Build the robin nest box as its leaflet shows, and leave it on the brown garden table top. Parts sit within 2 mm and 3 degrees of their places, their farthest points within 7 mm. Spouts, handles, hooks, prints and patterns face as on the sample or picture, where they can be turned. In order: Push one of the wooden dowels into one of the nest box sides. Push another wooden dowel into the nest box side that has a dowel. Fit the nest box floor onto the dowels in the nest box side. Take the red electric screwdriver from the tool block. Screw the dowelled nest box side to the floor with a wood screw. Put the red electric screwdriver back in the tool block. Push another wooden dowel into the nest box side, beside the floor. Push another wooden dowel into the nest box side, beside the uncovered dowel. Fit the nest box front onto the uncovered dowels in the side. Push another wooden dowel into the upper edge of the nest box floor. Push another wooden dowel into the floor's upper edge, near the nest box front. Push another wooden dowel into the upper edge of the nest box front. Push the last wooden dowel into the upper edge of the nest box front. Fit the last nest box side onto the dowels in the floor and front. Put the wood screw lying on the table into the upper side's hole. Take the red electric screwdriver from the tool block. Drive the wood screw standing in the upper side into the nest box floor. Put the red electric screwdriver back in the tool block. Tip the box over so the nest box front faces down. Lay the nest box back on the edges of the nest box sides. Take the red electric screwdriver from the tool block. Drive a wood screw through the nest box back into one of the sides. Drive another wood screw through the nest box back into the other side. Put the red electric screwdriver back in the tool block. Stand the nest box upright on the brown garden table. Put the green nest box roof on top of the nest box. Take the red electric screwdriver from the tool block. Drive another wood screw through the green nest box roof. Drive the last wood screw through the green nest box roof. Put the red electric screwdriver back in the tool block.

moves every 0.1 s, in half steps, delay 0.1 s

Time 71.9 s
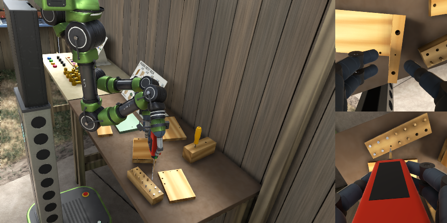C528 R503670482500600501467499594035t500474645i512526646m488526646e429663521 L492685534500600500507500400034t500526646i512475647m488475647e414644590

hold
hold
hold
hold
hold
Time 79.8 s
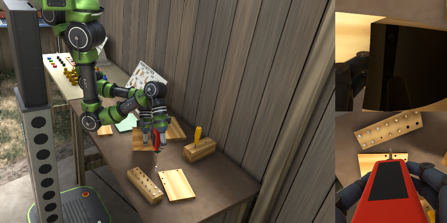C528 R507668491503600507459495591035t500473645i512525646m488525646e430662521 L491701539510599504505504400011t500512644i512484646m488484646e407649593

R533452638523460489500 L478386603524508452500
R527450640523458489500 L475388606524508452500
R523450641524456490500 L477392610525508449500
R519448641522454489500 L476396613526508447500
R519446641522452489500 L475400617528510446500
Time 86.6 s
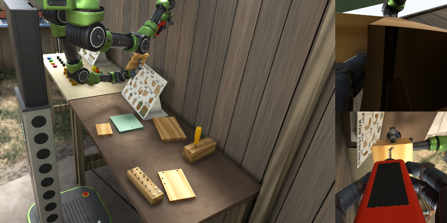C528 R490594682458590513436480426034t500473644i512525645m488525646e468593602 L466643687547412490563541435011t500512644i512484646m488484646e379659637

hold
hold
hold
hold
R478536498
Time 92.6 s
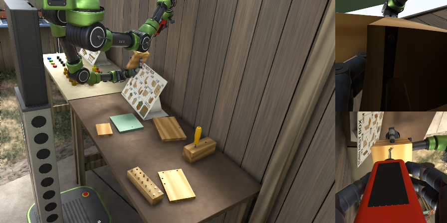C528 R491591682457590512436479426034t500473644i512525645m488525646e469591602 L467641687546412489564541435011t500512644i512484646m488484646e380659637

hold
hold
hold
hold
R491506493
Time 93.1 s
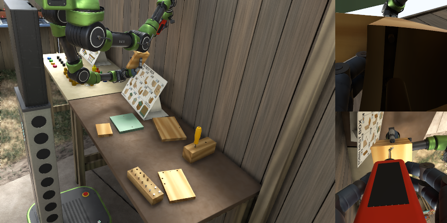C528 R491591682457590512436479426034t500473644i512525645m488525646e469591602 L467641687546412489564541435011t500512644i512484646m488484646e380659637

R494496491
R498488490
R503484490
R508480493
R510476494
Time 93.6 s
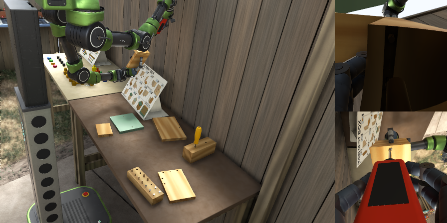C528 R492590681457589511436478426035t500473644i512525645m488525646e470589602 L468639687546412489564541435011t500512644i512484646m488484646e380659638

hold
hold
hold
hold
hold
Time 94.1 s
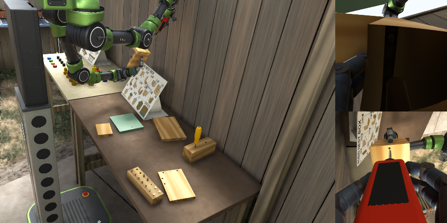C528 R493587681456589511437477426035t500473644i512525645m488525646e471586603 L468639687546412489564541435011t500512644i512484646m488484646e380659637

hold
hold
hold
hold
hold
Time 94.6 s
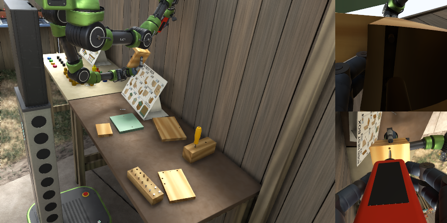C528 R493587681456589511437477426035t500473644i512525645m488525646e471586603 L468639687546412489564541435011t500512644i512484646m488484646e380659637

R499496492
R506496472503502503500
R514502447506506504500
R526514413510510505500
R533528388511514506500
R539544371510518505500
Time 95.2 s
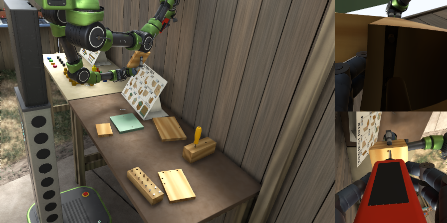C528 R495588676455588514435478427035t500473644i512525645m488525646e473592600 L468639687546412489564541435011t500512644i512484646m488484646e380659637

R541558364508522503500
R540568362504526500500
R538572362504528499500
R537574363503530497500
R537576363503532497500
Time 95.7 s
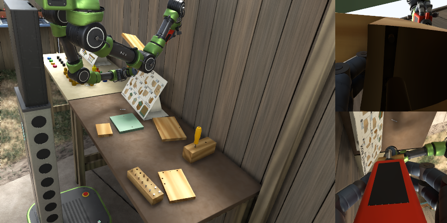C528 R504599652456586526425481436035t500473644i512525645m488525646e478614585 L468639687546412489564541435011t500512644i512484646m488484646e380659637

R535578364502534495500
R532578363500534496500
R528576362499536496500
R522574360499536496500
R516574360497538497500
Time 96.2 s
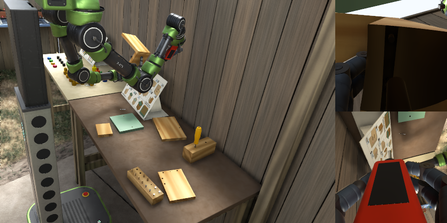C528 R511614627466587536413484454035t500473644i512525645m488525646e476633567 L468639687546412489564541435011t500512644i512484646m488484646e380659638

R511572358494538496500
R506570358492540497500
R502566357491542499500
R498564357489542500500
R492562355489542500500
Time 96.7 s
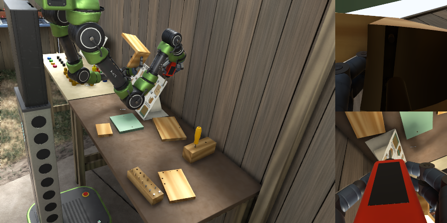C528 R515629600478588541403486479035t500473644i512525645m488525646e468648549 L468639686546412489564541435011t500512644i512484646m488484646e380659638

R488560354487544501500
R483558354487546501500
R482554355487548501500
R481552353487548501500
R479550354485548500500
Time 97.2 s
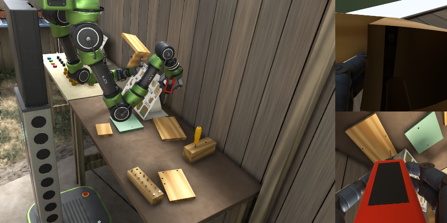C528 R514642570491591540402485512035t500473644i512525645m488525646e452658532 L468639686546412489564541435011t500512644i512484646m488484646e380659638

R476548352485550500500
R472546352483550500500
R470544353483550500500
R468546353482550503500
R467548356481550505500
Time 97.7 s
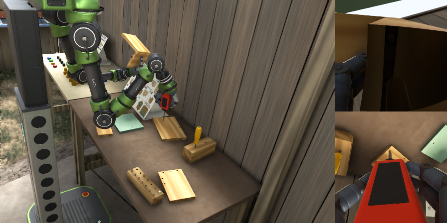C528 R511650545502594533410487541035t500473644i512525645m488525646e439661525 L468639686546412489564541435011t500512644i512484646m488484646e380659638

R465548355481550507500
R463544356479550506500
R462540354479550506500
R460538355479550506500
R460540355480548508500
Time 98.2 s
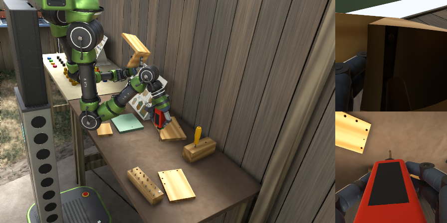C528 R506659517507598520429491570035t500473644i512525645m488525646e426663523 L468639686546412489564541435011t500512644i512484646m488484646e380659638

R460544355480546510500
R460548355481544512500
R464550359484542513500
R469554377485536512500
R476558400489530511500
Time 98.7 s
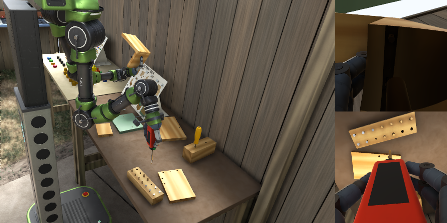C528 R499668489506600507454497589035t500473644i512525645m488525646e422663524 L468639686546412489564541435011t500512644i512484646m488484646e380659638

R483558434
R490554463495510504500
R494538485
hold
hold
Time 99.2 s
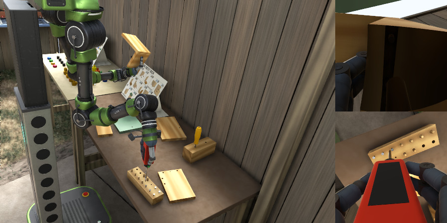C528 R496679476501600502466499594035t500473644i512525645m488525646e420663525 L469639686546412489564541435011t500512644i512484646m488484646e380659638

R499500498
hold
hold
hold
hold
R498498501
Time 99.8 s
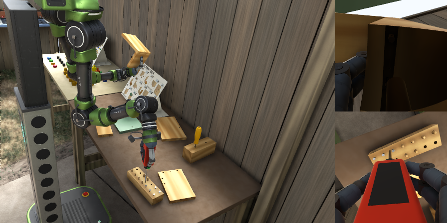C528 R496680476501600501466499594035t500473644i512525645m488525646e420663525 L469639686546412489564541435011t500512644i512484646m488484646e380659638

R497498503
hold
hold
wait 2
R498504501
R499508503
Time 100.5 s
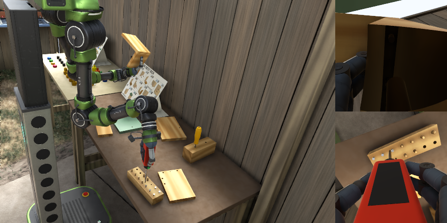C528 R496680477501600501466499594035t500473644i512525645m488525646e419663525 L469639686546412489564541435011t500512644i512484646m488484646e380659638

R500514504501500497500
R498516507
R498516507503502497500
R498516505
R499516503
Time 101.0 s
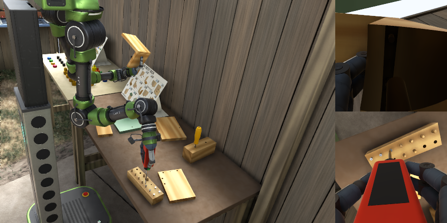C528 R496684478502600502467499594035t500473644i512525645m488525646e417663526 L469639686546412489564541435011t500512644i512484646m488484646e380659638

R499516503
R498516501
R498516501i500467486m500466485
R497512499
R497510499
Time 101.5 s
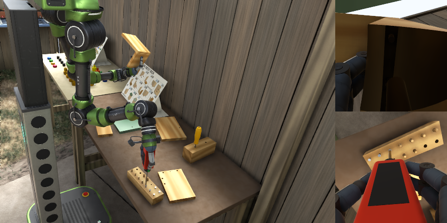C528 R497686478503600502467499594034t500473644i512525645m488525646e416662526 L468639686546412489564541435011t500512644i512484646m488484646e380659638

R497502499
R497494499
R497486499
R497476499
R497464499
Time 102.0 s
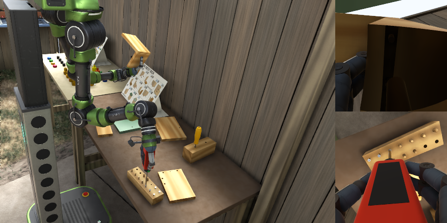C528 R497686478503600502467499594035t500473644i512525645m488525646e416662526 L469639686546412489564541435011t500512644i512484646m488484646e380659638

R497454499
R497444499
R499442498
R497454499
hold
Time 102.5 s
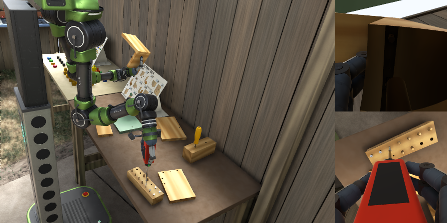C528 R497678478503600502467499594035t500473644i512525645m488525646e419663525 L468639686546412489564541435011t500512644i512484646m488484646e380659638

hold
hold
hold
hold
R502476506501498497500
R506456515503496497500
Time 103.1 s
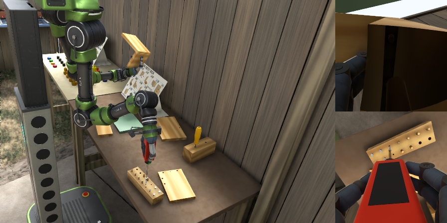C528 R497675478503600503467499594035t500473644i512525645m488525646e421663524 L468639686546412489564541435011t500512644i512484646m488484646e380659638

R519440544507488495500
R530438576510480494500
R539440605512470493500
R540442624516466492500
R537442632516462492500
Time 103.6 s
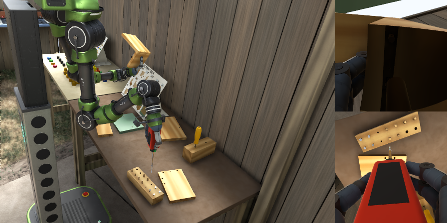C528 R502664493506599509455495589035t500473644i512525645m488525646e427663522 L469639686546412489564541435011t500512644i512484646m488484646e380659638

R534442635518460491500
R534444635515456490500
R538444635515454488500
R542446634514452486500
R542444634513452484500
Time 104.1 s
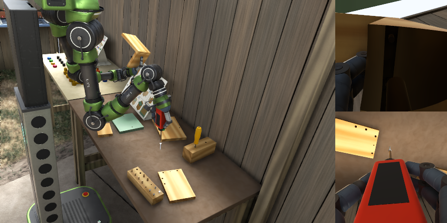C528 R508655516508598519434491574034t500473644i512525645m488525646e433662522 L468639686546412489564541435011t500512644i512484646m488484646e380659638

R540444635513452484500
R534440635512452482500
R527436635512452482500
R523434635512450482500
R519436636513450484500
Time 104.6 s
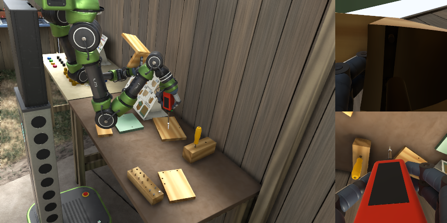C528 R516643545511595530412495546034t500473644i512525645m488525646e445660527 L469639686546412489564541435011t500512644i512484646m488484646e380659638

R515438638512450487500
R512440641511452489500
R511442642510452492500
R506442642510452494500
R504442640509450496500
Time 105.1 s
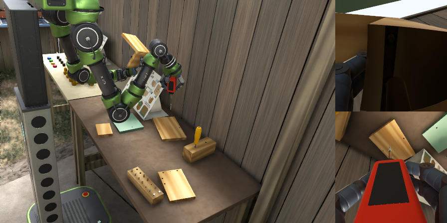C528 R518633569507592538402499519034t500473644i512525645m488525646e455657534 L469639686546412489564541435011t500512644i512484646m488484646e380659638

R500440642509450496500
R498440643507452497500
R495438641506452500500
R495436641505454502500
R493434640503454503500
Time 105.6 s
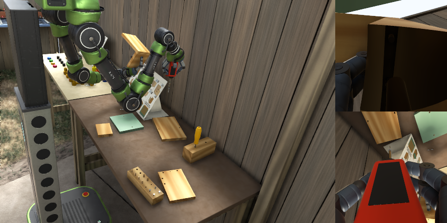C528 R517623596495591542401500487034t500473644i512525645m488525646e466649548 L468639686546412489564541435011t500512644i512484646m488484646e380659638

R492434638501454504500
R489432637500456506500
R487428636498456507500
R484426635495458510500
R482422634494458511500
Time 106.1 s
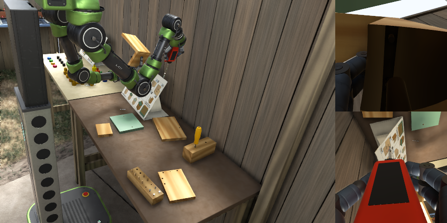C528 R515611623479590538409496459034t500473644i512525645m488525646e475635565 L468639687546412489564541435011t500512644i512484646m488484646e380659638

R479420633492458514500
R476416630489460515500
R471414628488460518500
R467414625486464518500
R467416625489468517500
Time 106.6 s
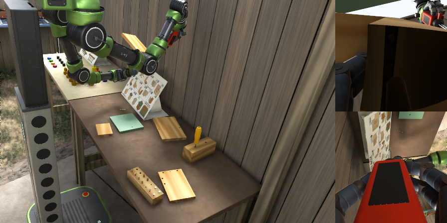C528 R510596648461590522425484436034t500473644i512525645m488525646e481613583 L468639687546412489564541435011t500512644i512484646m488484646e380659637

R468422626494474513500
R467428629497480510500
R464440628498484507500
R458464611
R455490587499494503500
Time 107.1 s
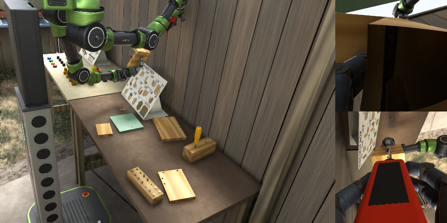C528 R503583673451587510438474426034t500473644i512525645m488525646e479585597 L468639687546412489564541435011t500512644i512484646m488484646e380659637

R457516554
R465528527
R478526509
hold
hold
